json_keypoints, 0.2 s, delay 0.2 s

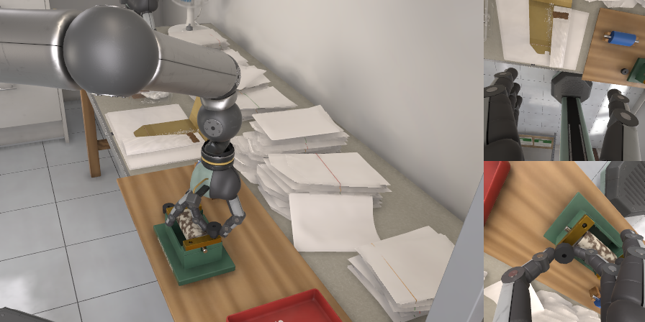R 512 -349 113, -1 -1 -100, -65 76 0, 23, tips 0 -21 145, 23 84 142, 0 19 146, -23 85 142. L 544 133 321, 0 0 -100, 0 -100 0, 126, tips 0 76 145, 23 -74 147, 0 -74 147, -23 -74 147. Base. Camera 175 -1005 726, 43 73 -53, 88 -48 6
{"right": {"points": [513.7, -348.1, 233.0, 526.0, -365.4, 113.0, 498.1, -332.7, 113.1], "thumb": [0.0, -21.3, 144.5], "index": [23.0, 84.4, 142.0], "middle": [0.0, 19.4, 145.9], "ring": [-23.0, 85.3, 141.7]}, "left": {"points": [544.2, 132.4, 440.9, 544.0, 59.5, 320.8, 544.1, 205.6, 321.0], "thumb": [0.0, 75.7, 144.9], "index": [23.0, -74.0, 146.6], "middle": [0.0, -74.0, 146.6], "ring": [-23.0, -74.0, 146.6]}, "base": [0.0, 0.0, 0.000]}

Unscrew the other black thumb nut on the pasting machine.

{"right": {"points": [515.6, -347.6, 233.9, 528.1, -347.2, 113.7, 500.2, -349.3, 114.1], "thumb": [0.0, -11.1, 141.1], "index": [23.0, 79.4, 145.0], "middle": [0.0, 4.7, 140.5], "ring": [-23.0, 80.3, 143.7]}, "left": {"points": [544.3, 132.5, 440.4, 544.1, 59.6, 320.3, 544.1, 205.7, 320.5]}, "base": [-0.1, 0.1, 0.000]}
